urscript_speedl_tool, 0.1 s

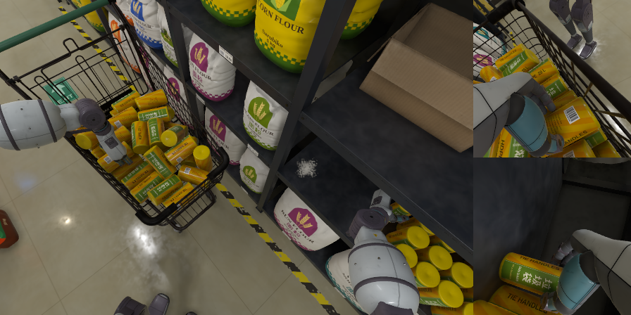R 619 870 244, 91 39 -11, 11 2 99, 51, tips 21 21 153, 29 92 154, 5 93 154. L -499 935 491, -30 91 29, -65 -42 64, 53, tips 22 -23 153, 29 -94 154, 6 -97 154. Base. Camera 1675, 1 89 46, 100 -2 0

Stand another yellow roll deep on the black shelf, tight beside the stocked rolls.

speedl(in_tool([0.000, 0.000, 0.000, 0.00, 0.00, 0.00]), a=5) # right
rq_move(180) # right
set_thumb([0.000, 0.000, 0.000]) # right
set_index([0.000, 0.000, 0.000]) # right
set_middle([0.000, 0.000, 0.000]) # right
speedl(in_tool([-0.001, 0.001, 0.011, 0.00, 0.00, 0.00]), a=5) # left
rq_move(126) # left
set_thumb([0.000, 0.000, 0.000]) # left
set_index([0.000, 0.000, 0.000]) # left
set_middle([0.000, 0.000, 0.000]) # left
set_base([0.000, 0.000, 0.00])
